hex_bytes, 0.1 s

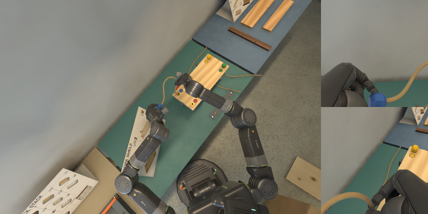R -25 956 473, -63 76 11, 42 22 88, 0, tips 15 37 125, 16 53 126, 6 45 62, -10 43 56, -22 42 51. L -130 928 312, 32 77 56, 87 0 -50, 13, tips 15 -27 124, 15 -65 125, 7 -45 62, -10 -43 56, -22 -42 51. Base. Camera 2162, -12 94 32, 99 13 0

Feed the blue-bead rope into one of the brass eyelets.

7F0800815800800800FFF8008008008008008008008008008008008008008008007F07FD80E800800800FEA800800800800800800800800800800800800800800800800800800
